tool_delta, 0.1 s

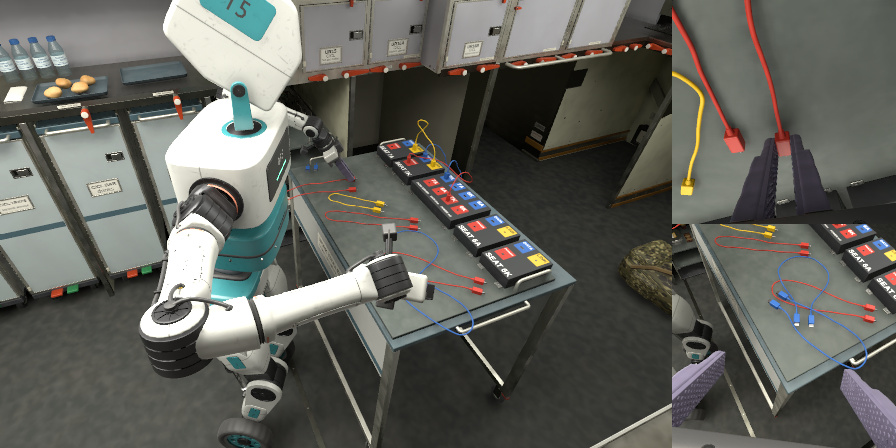R 122 660 578, 15 78 61, 97 0 -23, 128. L 66 885 1341, 54 84 7, -12 0 99, 15. Base. Camera 1728, 1 64 77, 100 -1 0

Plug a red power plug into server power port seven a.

R500500500 L476500463500500500485 B500500500
